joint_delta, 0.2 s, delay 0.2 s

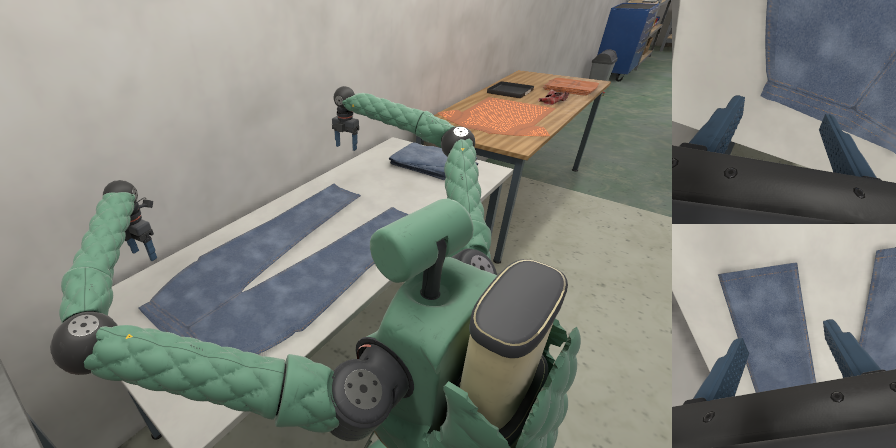R joints 127 56 -118 70 -73 100 -85, 844 -624 269, 0 -1 -100, -100 -9 0, 77. L joints 112 40 -101 77 106 -96 -41, 908 288 206, -1 0 -100, -98 -21 1, 77. Torso joints 449. Base. Camera -236 599 955, 57 -60 -56, -74 -67 -5

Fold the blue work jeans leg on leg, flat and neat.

R494497502500502494504500 L496502503499496502474500
